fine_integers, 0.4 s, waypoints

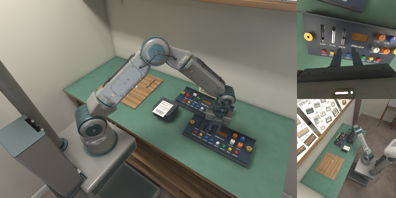R 450 -413 99, 0 0 -100, 25 -97 0, 27. Base. Camera -138 -483 820, 56 46 -69, 59 -81 -6
45040,-41321,9909,-31158,-3987,45,2672,0,0,0

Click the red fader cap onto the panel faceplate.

44582,-26225,10016,-29570,-10410,42,2672,10,-2,-4
